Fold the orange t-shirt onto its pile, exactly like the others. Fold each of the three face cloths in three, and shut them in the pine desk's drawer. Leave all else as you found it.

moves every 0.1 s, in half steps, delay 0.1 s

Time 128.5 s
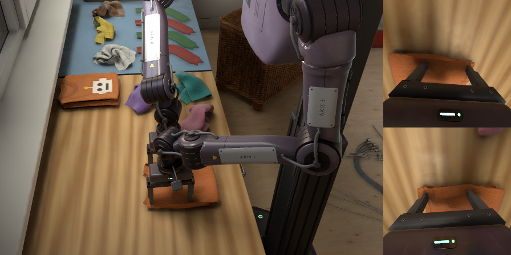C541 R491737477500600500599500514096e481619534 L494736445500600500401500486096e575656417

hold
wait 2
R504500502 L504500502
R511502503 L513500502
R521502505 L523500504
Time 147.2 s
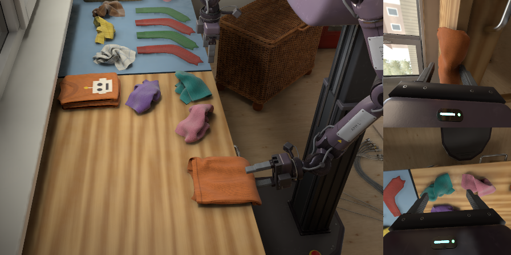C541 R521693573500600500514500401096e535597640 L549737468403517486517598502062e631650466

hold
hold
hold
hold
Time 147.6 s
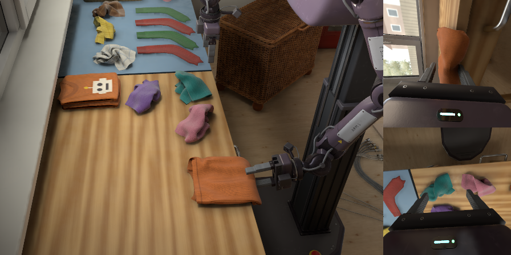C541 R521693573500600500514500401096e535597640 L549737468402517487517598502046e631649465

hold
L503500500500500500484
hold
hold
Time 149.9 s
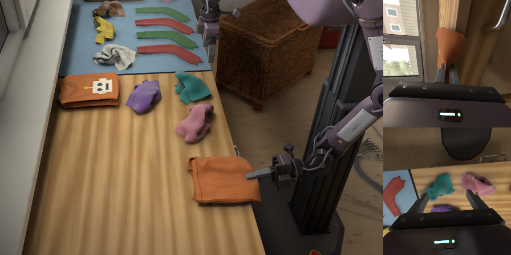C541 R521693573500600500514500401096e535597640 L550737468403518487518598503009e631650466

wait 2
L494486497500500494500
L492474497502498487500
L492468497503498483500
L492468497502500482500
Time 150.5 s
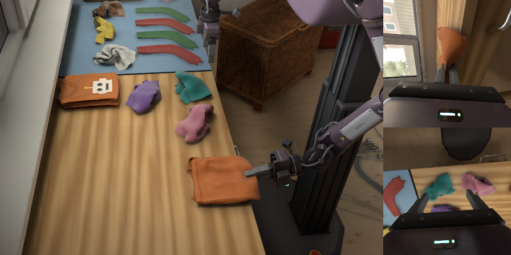C541 R521693573500600500514500401096e535597640 L548734468404524486524597504009e634647460

L489468497502502482500
L487466498503500483500
L486466500503500480500e506472448
L484466498503500480500e502472446
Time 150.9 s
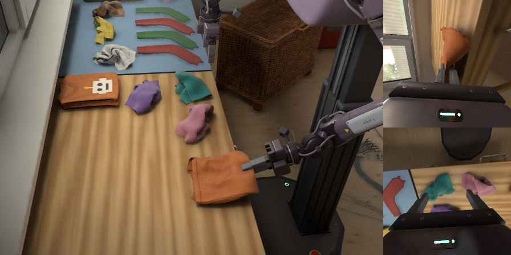C541 R521693573500600500514500401096e535597640 L545726468409540487540592506009e639638444

L483464497503500480500
L483464497504500477500
L480464497504500477500
L477462496502500479500
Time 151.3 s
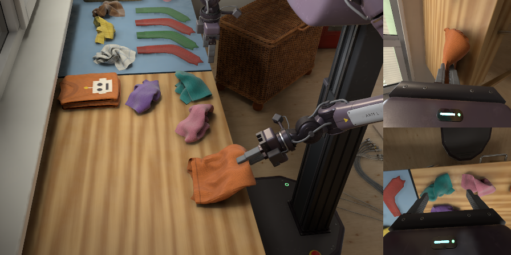C541 R521693573500600500514500401096e535597640 L541719467416553488552585508009e639634437

L477462496502500479500
L476464495505500479500
L473464495505500479500
L470462495504500477500
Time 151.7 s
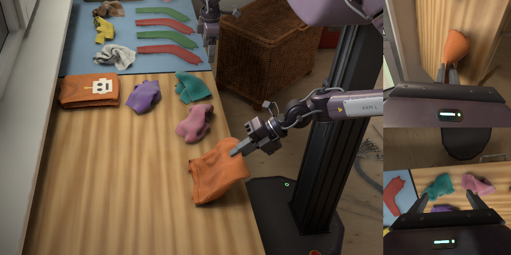C541 R521693573500600500514500401096e535597640 L536711466426566489565575510008e638630430

L468462495504500477500
L465462495504500477500
L459462494504500477500
L455460496504500477500
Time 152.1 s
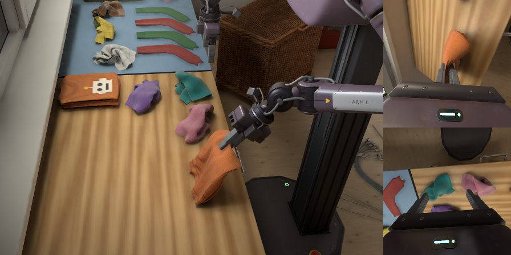C541 R521693573500600500514501401096e535597640 L526702465440579491579561512008e631630425

L456462494503500480500
L459466494503500480500e492566579
L461472493503500480500e486592631
L463476493502500479500
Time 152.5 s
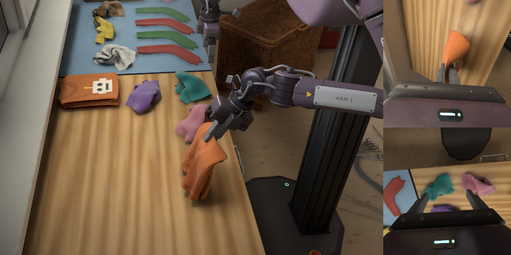C541 R521693573500600501514501401096e535597640 L516694463452588493586548513008e628643440

L466480496501504480500
L465484497499508484500
L462488497499510487500
L463488496499512490500
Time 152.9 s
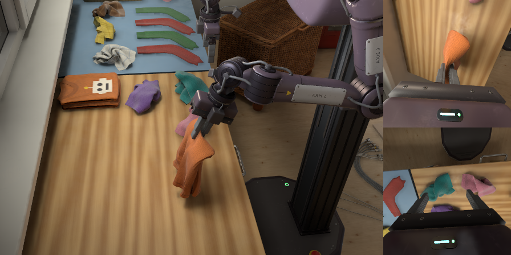C541 R521693573500600500514500401096e535597640 L509691462462592494592539510008e618654463

L465488495497512491500
L468488495496510490500
L468490495496510490500
L469492496499512490500
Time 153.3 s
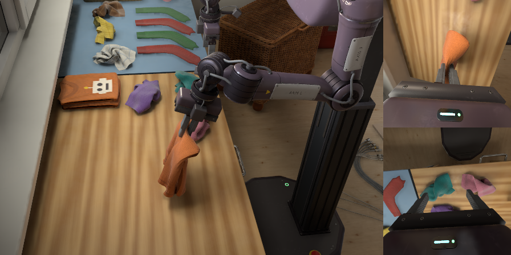C541 R521693573500600500514500401096e535597640 L501689461469595495595532502008e602657475

L476494495499510493500
L489496497
hold
L504498499500500500500
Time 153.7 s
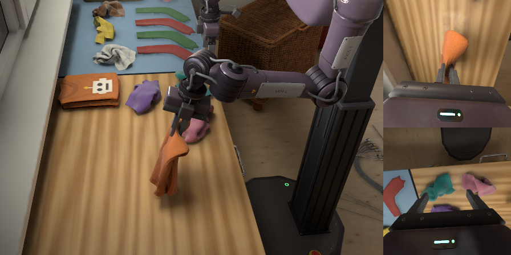C541 R520693573500600500514500401096e535597640 L496688461472596496596527496008e593657478

hold
hold
hold
hold
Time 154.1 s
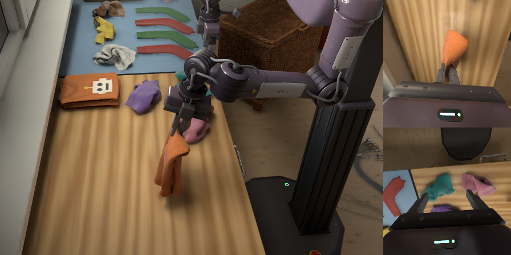C541 R521693573500600500514500401096e535597640 L496688461472596496596527496008e593657478

hold
hold
hold
hold
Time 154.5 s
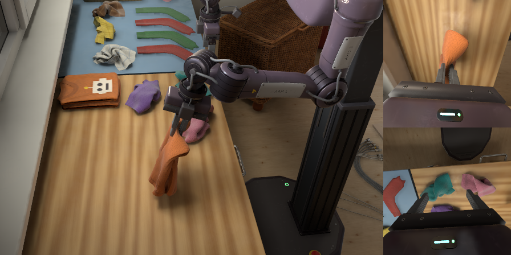C541 R521693573500600500514500401096e535597640 L496688461472596496596528496008e593657478

hold
hold
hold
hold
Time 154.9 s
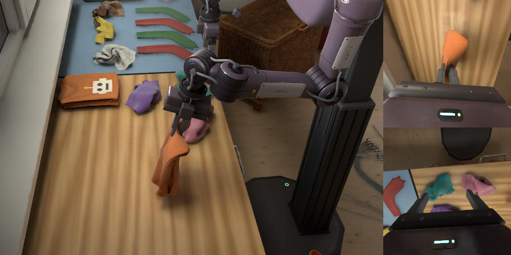C541 R521693573500600500514500401096e535597640 L496688461472596496596527496008e593657478

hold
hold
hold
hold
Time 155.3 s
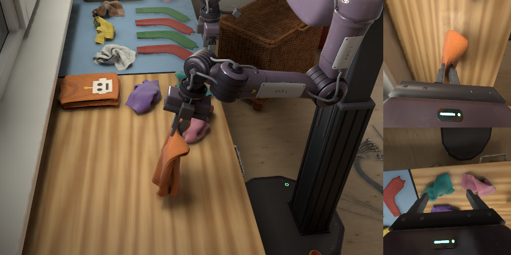C541 R521693573500600500514500401096e535597640 L496688461472596496596528496008e593657478

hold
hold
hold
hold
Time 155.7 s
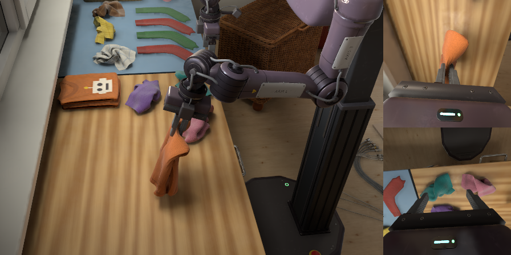C541 R521693573500600500514500401096e535597640 L496688461472596496596528496008e593657478

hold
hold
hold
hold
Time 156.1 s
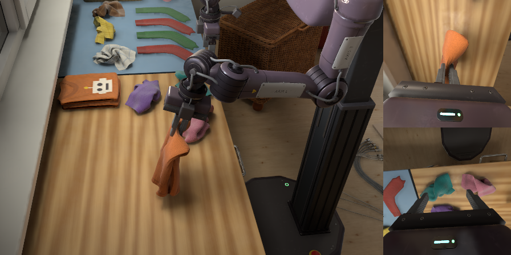C541 R521693573500600500514500401096e535597640 L496688461472596496596528496008e593657478

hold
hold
L501500499496516498500
L499500499492530497500
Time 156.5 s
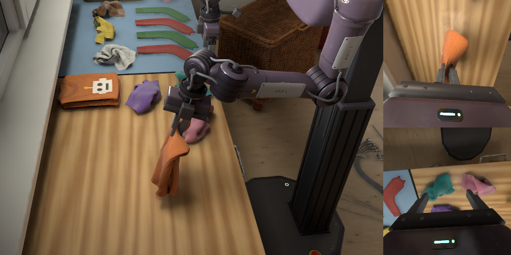C541 R521693573500600500514500401096e535597640 L496688461472596496596527495008e593657478

L499500499490534498500
L499498499490536498500
L500498497490536498500
L500498500490534498500e479496506
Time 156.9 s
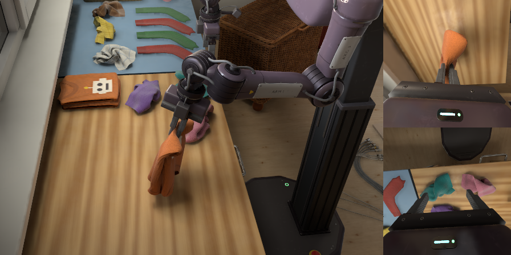C541 R521693573500600500514500401096e535597640 L495688461473596496591524468008e591657478

L500498500490536498500
L499498499492536497500
L499500499492534497500
L499498499490534498500
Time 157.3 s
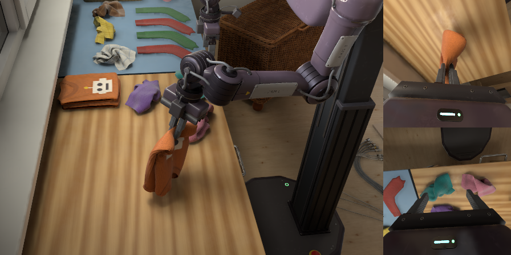C541 R521693573500600500514500401096e535597640 L495688461474596496578519441008e586656480

L500498500490536498500
L500498500492536500500
L500498500492536500500e495498494
L499498499490534498500
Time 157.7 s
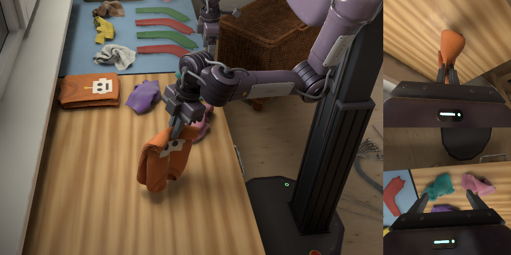C541 R521693573500600500514500401096e535597640 L494688461474596497562514423008e585656481

L499500499490534498500e496500493
L499500499490536498500
L500498500490536498500
L500498500490536498500e495498494
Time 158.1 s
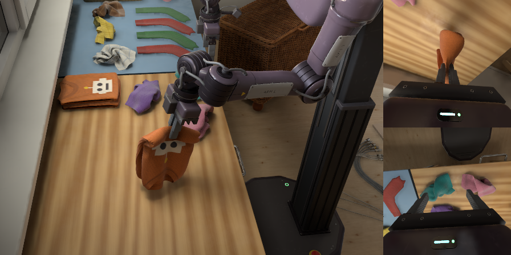C541 R521693573500600500514500401096e535597640 L493689461474597496539507408008e584656480

L500498500490534498500
L499498499490534498500
L499498499490534498500e496500493
L500496500492534500500
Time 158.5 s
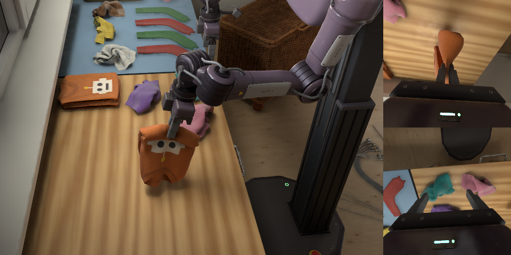C541 R521693573500600500514500401096e535597640 L493688461475597496514499401007e583656480

L501496499490532501500
L501494499490532501500e503502486
L500496500490534501500
L501496501490532501500
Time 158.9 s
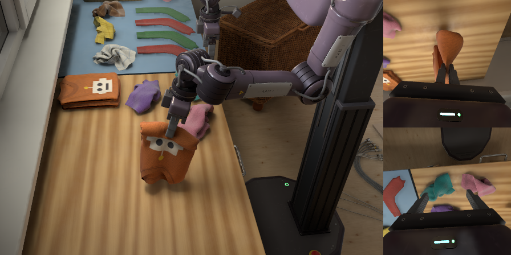C541 R521693573500600500514500401096e535597640 L492688461473596495485491401007e584656478

L500496500489532500500
L500496500489532500500e497502491
L500496500490534501500
L500496500490530501500e502500490
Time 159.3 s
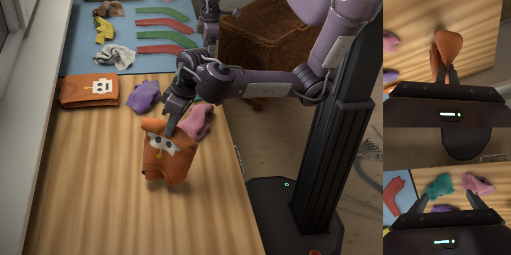C541 R521693573500600500514500401096e535597640 L492687462472596494465484408007e584656477

L500496500494518500500
L503498500
L503498500500502500500
hold
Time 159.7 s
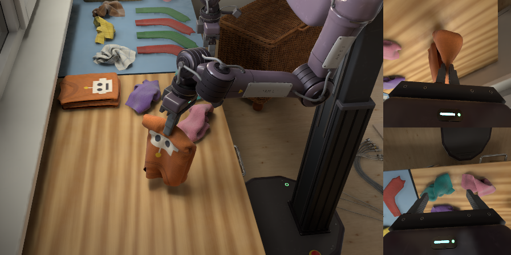C541 R521693573500600500514500401096e535597640 L491687462472596494454481413007e584656477

hold
L501498499496514501500
L501496499492528500500e502500490
L500496500490532501500
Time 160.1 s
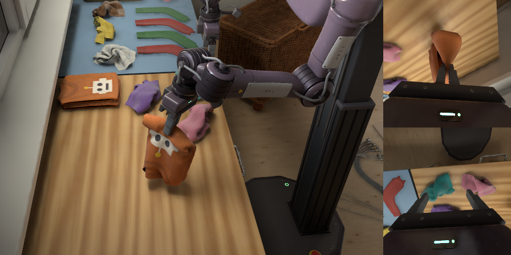C541 R521693573500600500514500401096e535597640 L491687462471595494448479417007e584656477

L500496503490532501500
L501496501489534500500
L500496500489534500500e499500496
L500496500490532501500
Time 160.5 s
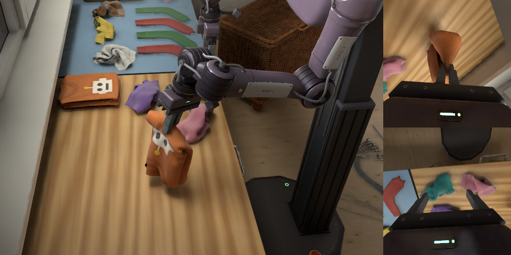C541 R521693573500600500514500401096e535597640 L491686462470595494429473435007e584656475

L500494500490532501500e503500494
L500494500490532501500
L501496501490532501500
L500496500489534500500e499498496
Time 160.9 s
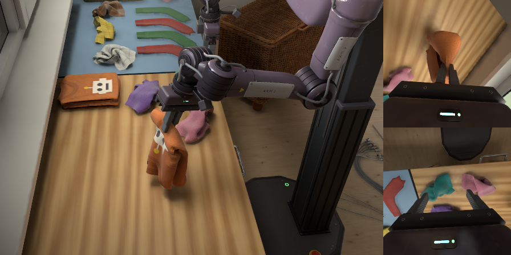C541 R521693573500600500514500401096e535597640 L490686463467594494415468459007e585656474

L500496500490534498500
L500496503490532501500
L501494501490530504500e503500486
L501494501493518507500
